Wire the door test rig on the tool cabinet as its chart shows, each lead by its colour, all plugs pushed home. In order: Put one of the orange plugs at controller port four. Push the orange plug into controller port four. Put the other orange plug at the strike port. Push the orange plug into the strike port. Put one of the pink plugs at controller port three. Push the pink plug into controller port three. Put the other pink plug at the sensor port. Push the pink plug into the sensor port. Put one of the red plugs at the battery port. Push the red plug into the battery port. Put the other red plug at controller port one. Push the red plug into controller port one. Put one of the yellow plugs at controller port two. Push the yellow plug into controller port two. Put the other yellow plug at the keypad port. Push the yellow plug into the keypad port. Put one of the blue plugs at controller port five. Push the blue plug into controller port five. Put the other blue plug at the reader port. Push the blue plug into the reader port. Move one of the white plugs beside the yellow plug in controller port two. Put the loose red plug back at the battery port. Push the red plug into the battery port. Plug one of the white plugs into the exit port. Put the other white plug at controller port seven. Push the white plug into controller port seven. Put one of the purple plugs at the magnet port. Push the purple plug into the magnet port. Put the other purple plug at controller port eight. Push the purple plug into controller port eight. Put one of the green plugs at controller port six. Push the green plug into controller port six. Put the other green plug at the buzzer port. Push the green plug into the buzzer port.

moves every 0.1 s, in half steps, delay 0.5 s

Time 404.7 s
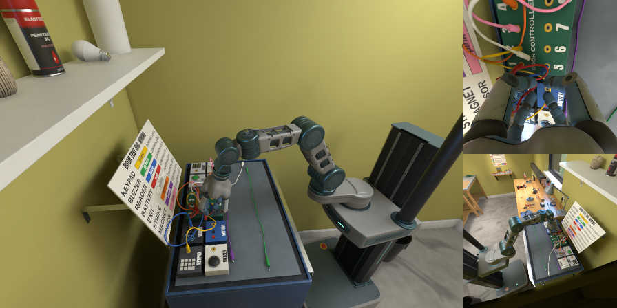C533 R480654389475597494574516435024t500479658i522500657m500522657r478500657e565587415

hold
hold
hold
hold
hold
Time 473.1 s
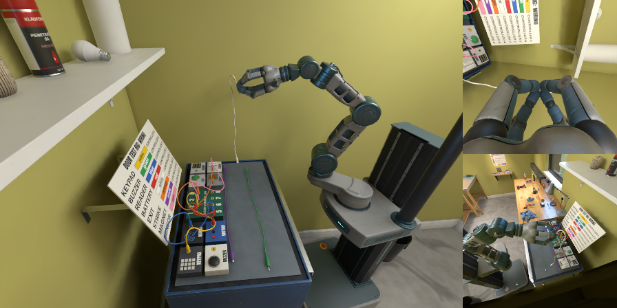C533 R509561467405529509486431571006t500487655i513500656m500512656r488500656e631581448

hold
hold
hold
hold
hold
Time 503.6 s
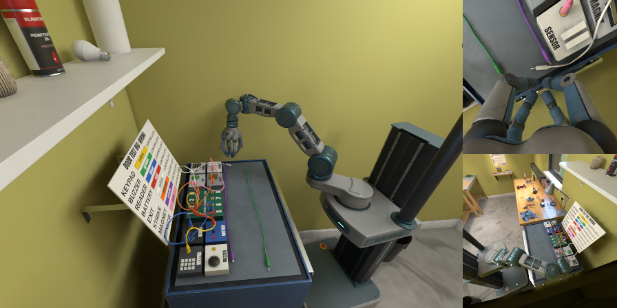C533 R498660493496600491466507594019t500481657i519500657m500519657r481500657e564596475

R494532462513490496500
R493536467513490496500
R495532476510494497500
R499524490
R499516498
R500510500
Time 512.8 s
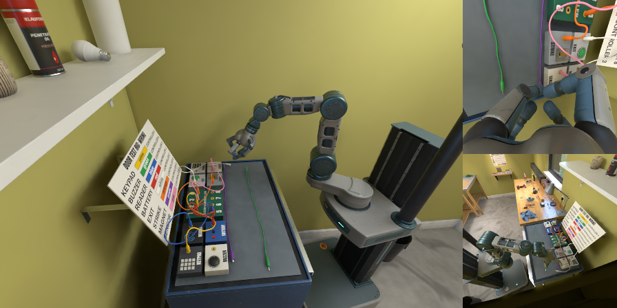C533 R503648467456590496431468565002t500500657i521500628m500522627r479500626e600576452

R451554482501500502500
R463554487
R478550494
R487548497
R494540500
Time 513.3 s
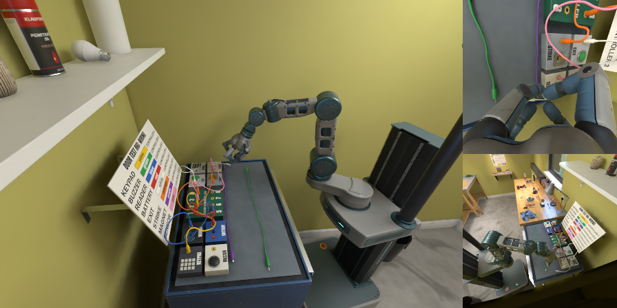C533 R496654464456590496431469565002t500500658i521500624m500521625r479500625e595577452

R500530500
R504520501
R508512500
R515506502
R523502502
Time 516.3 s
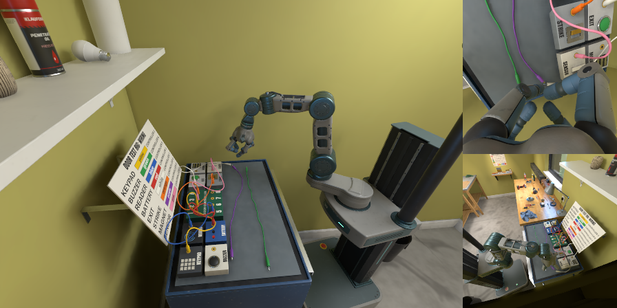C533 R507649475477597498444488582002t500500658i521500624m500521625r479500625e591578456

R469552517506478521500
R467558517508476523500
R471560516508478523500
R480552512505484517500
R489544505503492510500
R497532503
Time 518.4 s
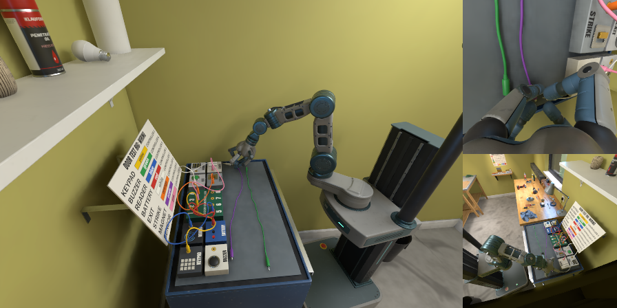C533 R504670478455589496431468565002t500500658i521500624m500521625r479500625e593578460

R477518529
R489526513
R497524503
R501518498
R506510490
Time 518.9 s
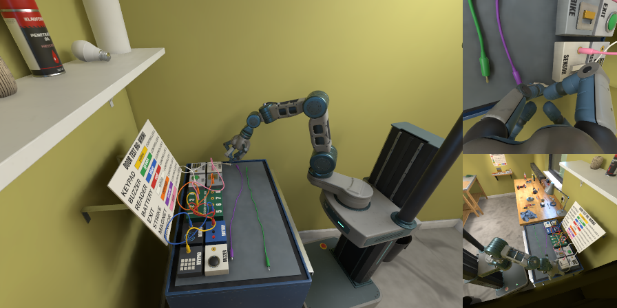C533 R497666487455589496431468565002t500500658i521500624m500521625r479500625e587580465

R510504485
R513500480
R515500479t500498501
R512498482
R507494488
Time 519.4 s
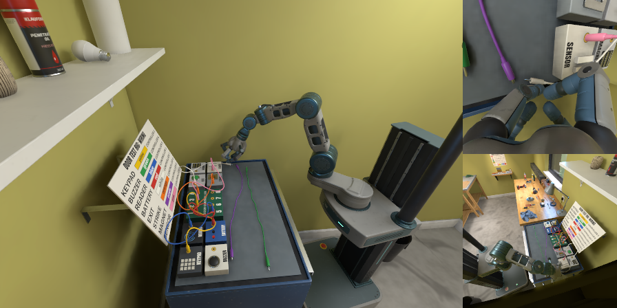C533 R493671491455589496431468565001t500501658i521500624m500521625r479500625e582582468

R503478495499502498500t500498500
R502460499498504494500t500499500
R510442497496510487500t500501500
R518432491494518477500t500501500
R523428485494524471500
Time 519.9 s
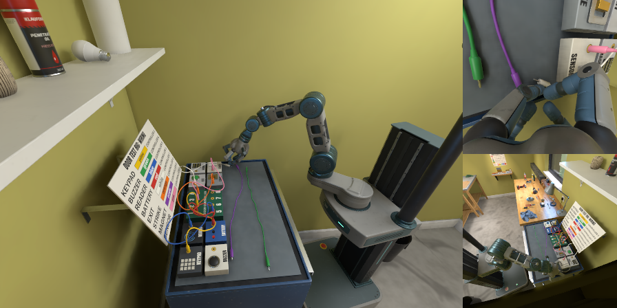C533 R497671486455589496431468565001t500501657i521500624m500521625r479500625e585581465

R524428483493526469500
R523440485494522473500
R518458491498516478500
R509478495498510486500
hold
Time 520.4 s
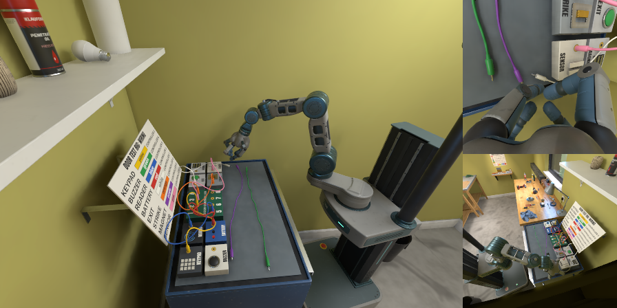C533 R499660485463593497433476571002t500500658i521500624m500521625r479500625e587579462

R500500500
hold
hold
hold
Rt500499500
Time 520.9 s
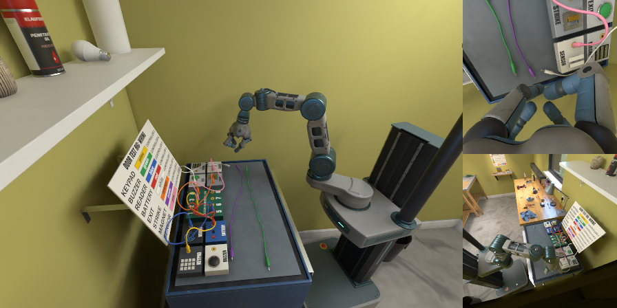C533 R505647482483598499443491582002t500500658i521500624m500521625r479500625e584580459

Rt500486505i507500511m500506511r494500511
Rt500456510i528500529m500528529r472500529
Rt500433507i555500534m500555534r445500534
Rt500430498i564500522m500565522r435500522
Rt500447490
Rt500470491i527500498m500526498r474500498
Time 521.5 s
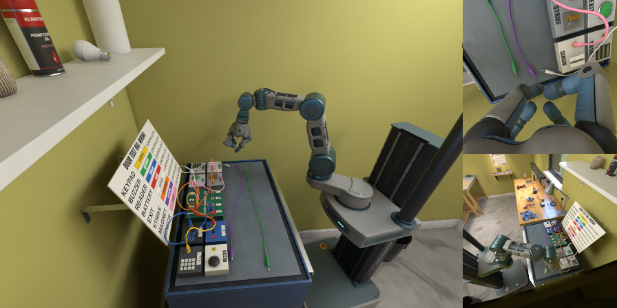C533 R505647482483599498443492582002t500500658i521500624m500521625r479500625e584580459

hold
Rm500503499
Rt500503499i501500498m500505497r496500497
Rt500513502i489500503m500495501r506500501
Rt500534507i481500506m500481506r519500506
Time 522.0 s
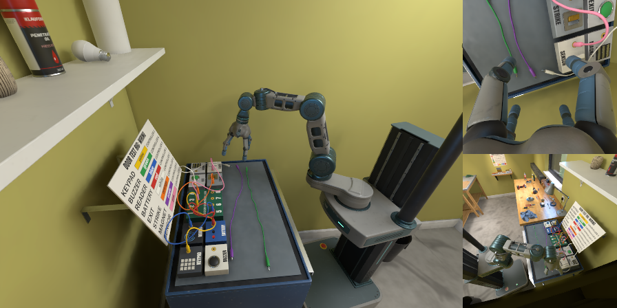C533 R505647482483599498443492582146t500420663i583500660m500584660r416500660e584580459

Rt500534505i481500505m500481506r519500506
Rt500534502i481500504m500481505r519500505
Rt500533497i481500503m500481503r519500503
Rt500530495i481500502m500481502r519500502
Rt500525494i481500500m500481501r519500501
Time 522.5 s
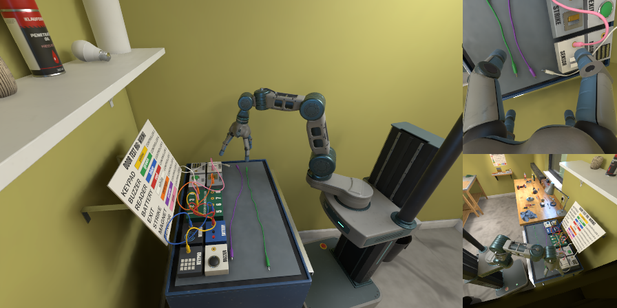C533 R505647482483599498443492582160t500412658i591500657m500594657r407500657e584580459

Rt500514496i481500500m500481500r519500500
Ri481500498m500481499r519500499
Ri481500498m500481498r519500498
Rt500501500i482500496m500481497r519500497
Ri482500495m500482496r518500496
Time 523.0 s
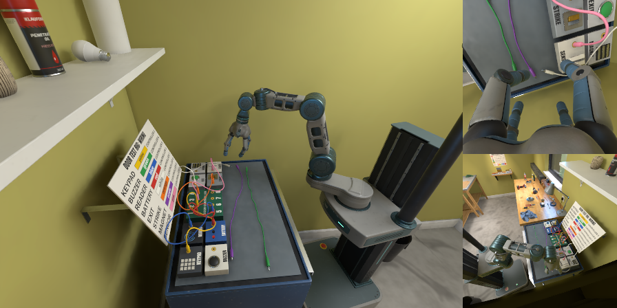C533 R505647482483599498443492582080t500466661i563500664m500565665r436500665e584580459

Ri485500495m500485496r514500496
R497504503499502498500m500487495r512500495
R488512510497510497500
R476524519492520492500r504500498
R465536531488530487500
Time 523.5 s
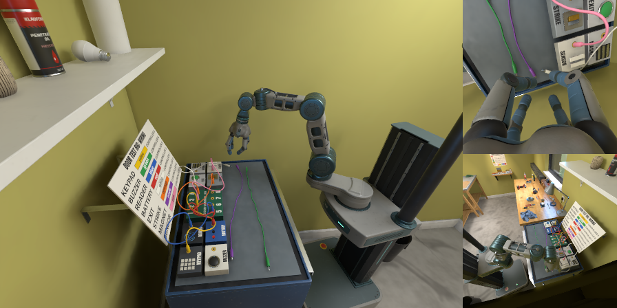C533 R505647482483599498443492582039t500480657i535500662m500538663r463500663e584580459

R462544536487534485500i499500500
R464546529488530487500
R479538521493522491500
R491526513
R499512502
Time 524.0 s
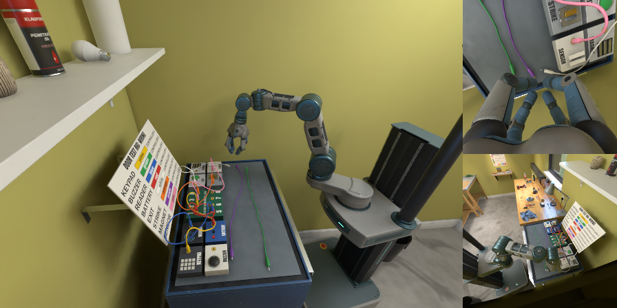C533 R502649484486599497449496586021t500480657i521500657m500520658r480500658e579582462

R500502500500500500500
hold
hold
hold
hold
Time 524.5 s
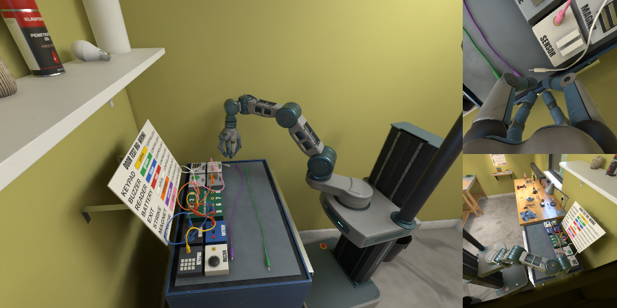C533 R496659490495600491470507595021t500480657i520500657m500520657r480500658e564595472

hold
R496510495496500501500
R495520489491500505500
R491532484487500506500
R493536481485500506500
R493532483489500505500
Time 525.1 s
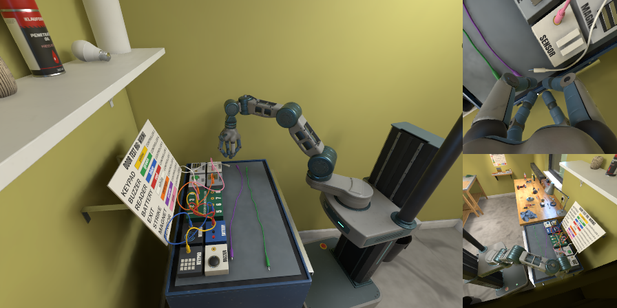C533 R495660490495600491470507595021t500480657i520500657m500520657r480500658e564595472

R495526491495500504500
R499520496
R499516498
R500510500
R500504500
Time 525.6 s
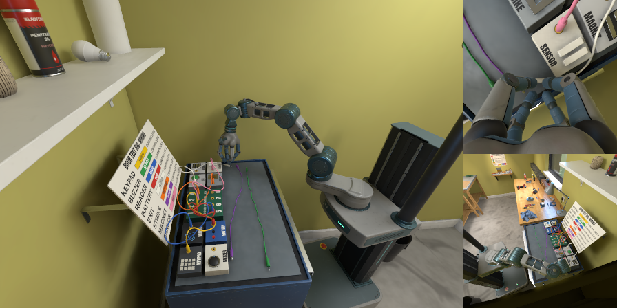C533 R494666486492598482470514594021t500480657i520500657m500520657r480500658e563597474

R500504500
hold
hold
R498502499501500498500t500505500i496500500m500496500r505500500
R497502497505500496500
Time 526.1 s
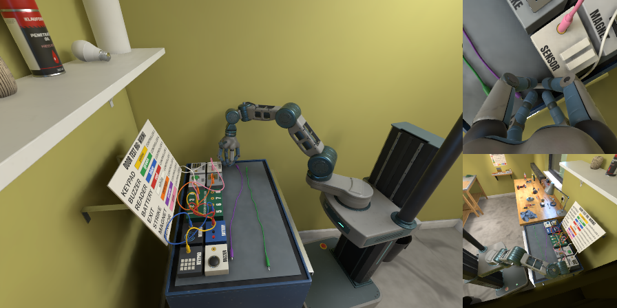C533 R493670485490598481469515594021t500480657i519500657m500520657r480500658e563596474

R496502495507500496500t500505500m500496500r505500500
R496502495505500496500t500501500i496500500m500496500r505500500
R497500497504500499500t500499500m500496500r499500500
R498502499502500499500i501500501m500495500r499500500
R499502498m500495500
Rm500494500
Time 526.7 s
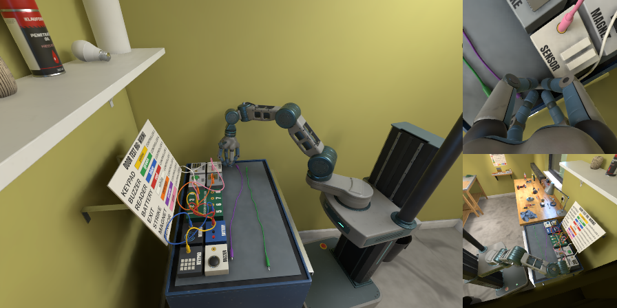C533 R493671485491598483470514594015t500483657i516500657m500517657r484500657e563596472

Ri501500500m500493499
Rt500501499i498500499m500496498r502500499
R498502499t500506497i491500496m500491494r509500496
Rm500491494
R500498500
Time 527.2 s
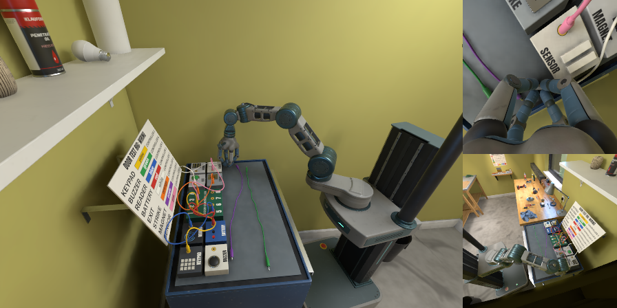C533 R493671485493599486470512595011t500483658i514500658m500513658r485500658e563595470

R500496500i491500496m500490495r507500497
R500496500t500504498i490500495m500489494r508500496
Rt500505498i489500494m500488494r509500495
Rt500506497i488500493m500487492r510500494
Ri487500493m500486492r512500494
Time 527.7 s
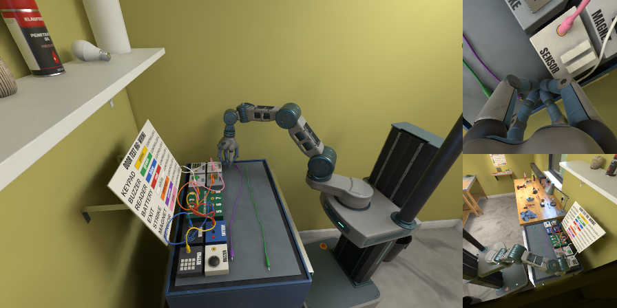C533 R493670485493599486470512595006t500486656i514500657m500511658r488500656e563595470

Rt500507496i485500492m500485491r513500493
Rt500508496i484500491m500484490r514500492
R502496499t500509495i483500490m500483489r515500491
R508490500i482500490m500481489r516500491
R516488500502500499500t500510495i481500489m500480488r517500490
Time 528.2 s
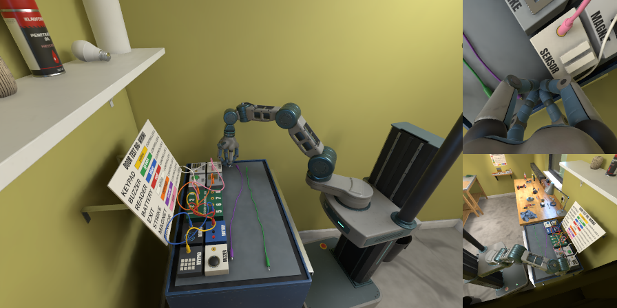C533 R493670485493599485470512595005t500486656i513500657m500510657r488500656e563595470

R525486499505500496500t500511494i480500488m500479487r518500489
R531488498507500496500t500512494i479500487m500478486r519500488
R537494498509500495500t500513493i478500486m500477485r521500487e523470464
R533498499511500495500i477500485m500476484r522500486e517476466
R520500497509500495500t500514492i475500484m500475483r523500485
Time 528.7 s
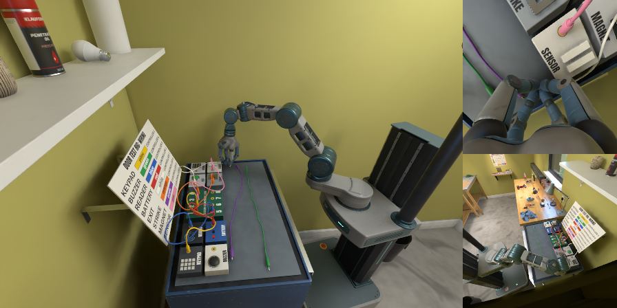C533 R494669485493599486470512595004t500486656i513500657m500510657r488500656e563594470

R501504498507500496500m500474482r524500484
R482506497503500497500t500515491i473500482m500473481r525500483
R473508493t500516491m500472481r526500483
R478512496t500517490i471500481m500471479r527500482
R487514499i470500480m500470479r528500481
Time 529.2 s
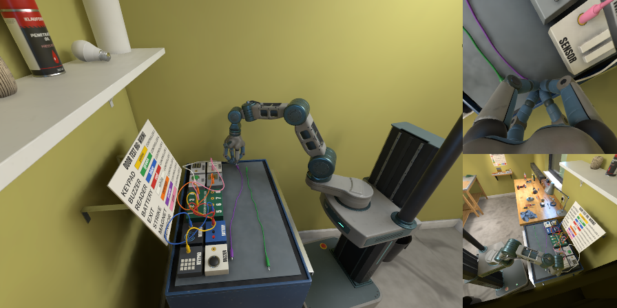C533 R502667484496600493470506595004t500487656i513500657m500510657r488500656e569588464

R494512500t500518489i470500479m500469478r528500480
R496508499
Rt500519488i468500477m500467475r530500478
Rt500520487i467500476m500466474r531500477
Rt500521487i466500475m500465473r532500476
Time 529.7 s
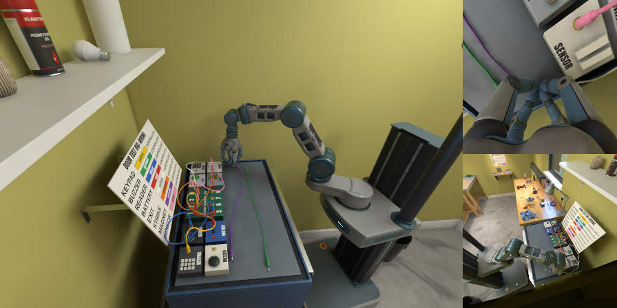C533 R498669484498600495470504595004t500487656i513500657m500510657r488500656e566590462

Rt500522486i465500474m500465472r533500475
R498500501i464500473m500464471r534500474
Rt500523485i463500472m500463470r535500473
R500500500t500523484i462500470m500462468r536500471
hold
Rt500524484i461500469m500461467r537500470
Rt500520488i467500476m500468475r531500477
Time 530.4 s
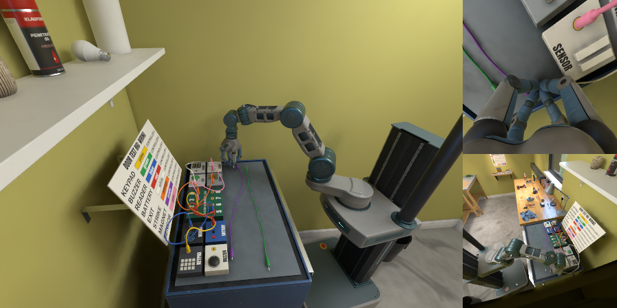C533 R498670484497600495470504595004t500487656i513500657m500510657r488500656e565590463

Rt500507495i485500490m500487490r513500491
Rt500496501i503500499m500506499r496500500
Rt500494501i507500500m500510500r492500501
Rt500493502i508500501m500511501r491500502
R500500500i506500502m500507502r494500502
Rt500499501i502500501m500502501r498500501
hold
R500498500
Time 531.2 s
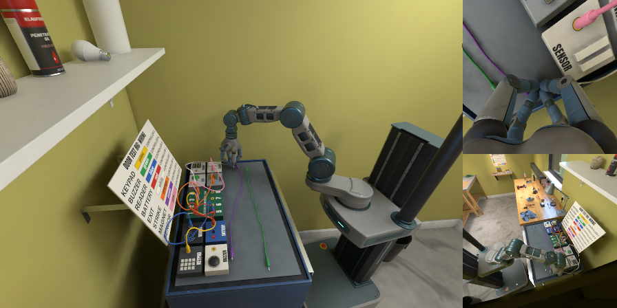C533 R497670484497600495470504595007t500486655i513500656m500512656r487500656e565590463

R500492500
R501482502
R504474505502500499500
R508468512503500497500
R509464518505500496500
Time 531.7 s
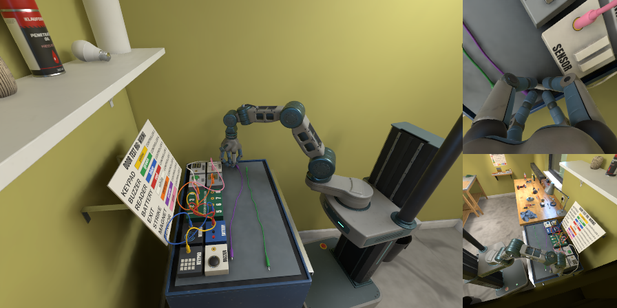C533 R497670484497600495470504595021t500480658i520500658m500520658r480500658e565590463

R510468520505500496500
R509476516505500496500
R507488509
hold
hold
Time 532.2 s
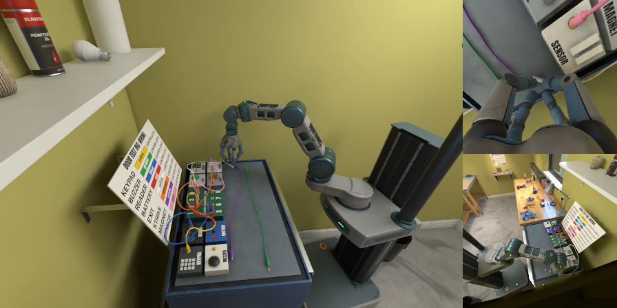C533 R498664486498600496470503595020t500480658i520500658m500519658r480500658e566589462

hold
hold
R496508493500510500500t500502499i497500499m500497499r503500499
R493520483500522500500t500505498i493500497m500492497r508500497
R489532474502532499500t500502499i497500499m500496499r504500499
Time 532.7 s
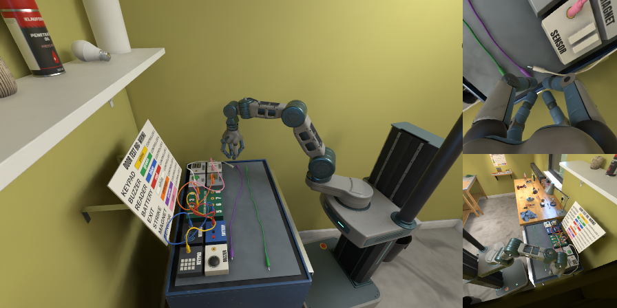C533 R500660489500600499470501595020t500480658i520500658m500519658r480500658e567589462

R488536472502536499500t500504498i494500497m500493497r507500497
R492534479501526502500t500498501i502500501m500503501r497500501
R497526490501512502500i503500502
R499516498500504500500m500505502
R500508500r498500501
R501504502
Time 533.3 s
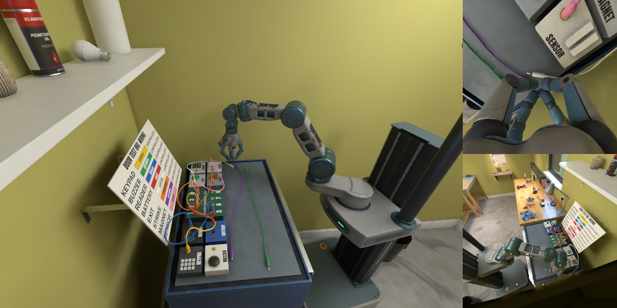C533 R499664486500600500484500599012t500484656i516500656m500515656r485500656e565589460

hold
hold
hold
R502502499t500504500i495500500m500495500r505500500
R502504499
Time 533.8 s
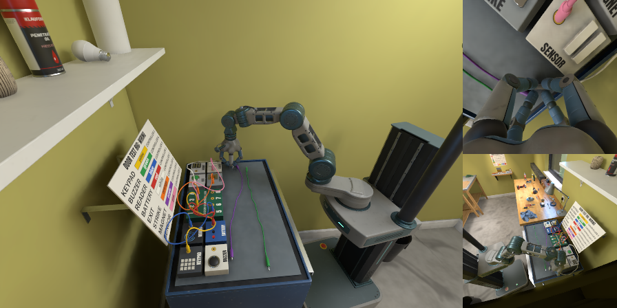C533 R497670483500600500496500600016t500482657i518500657m500517657r483500657e564590458

R500504500t500505500i495500500m500495500
R500504500t500505500i494500500m500495500r505500500
Rt500505500i500500499m500495500r499500500
Rt500505500m500494500r499500500
Rt500506499m500493499
Rt500507496i490500495m500489494r510500495
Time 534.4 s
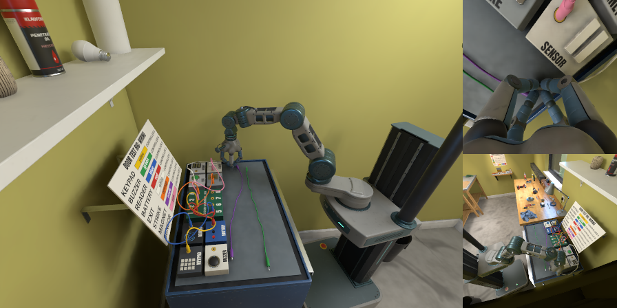C533 R498670483500600500496500600010t500485657i514500658m500514657r486500657e564590458

R500504500r510500496
Ri491500497
R500500500t500507496i490500496m500489494r510500495
R500498500t500508496i489500495m500488493r511500494
Ri488500494m500487493r512500494
